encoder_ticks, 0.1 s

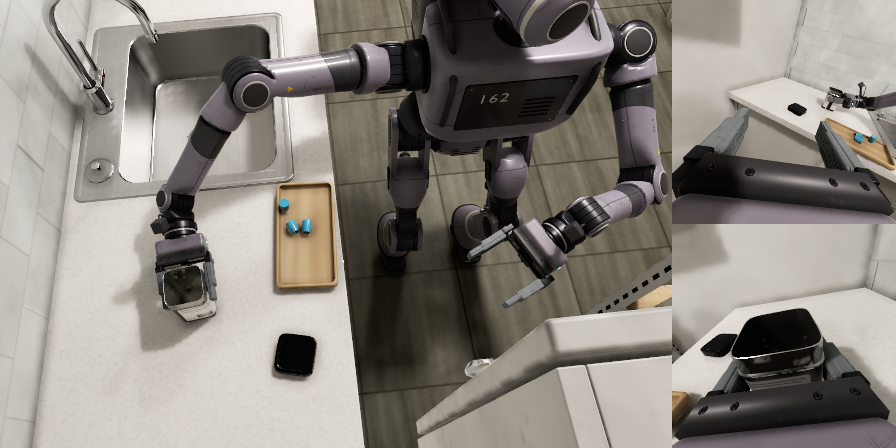R joints -36 114 -34 65 -100 -61 47, 460 -689 68, 98 11 -17, 11 -99 0, 78. L joints 55 9 -49 97 -125 38 2, 510 -126 165, 42 -90 -11, -90 -42 6, 94. Torso joints 335. Camera 799 -415 1063, -43 2 -90, 10 99 -2
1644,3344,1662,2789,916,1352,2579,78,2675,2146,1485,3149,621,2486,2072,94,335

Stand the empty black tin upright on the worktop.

1639,3340,1668,2785,914,1350,2587,94,2675,2145,1485,3148,621,2486,2072,94,335
